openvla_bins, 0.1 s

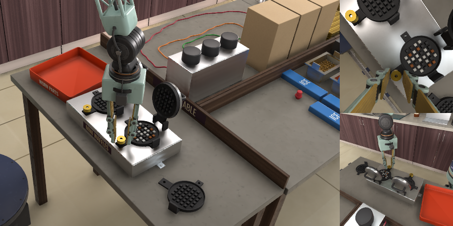R -154 71 1473, -10 77 63, 99 12 2, 37. Base. Camera 1045, 10 -77 -63

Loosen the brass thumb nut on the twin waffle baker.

128 128 128 125 152 148 54 128 128 128
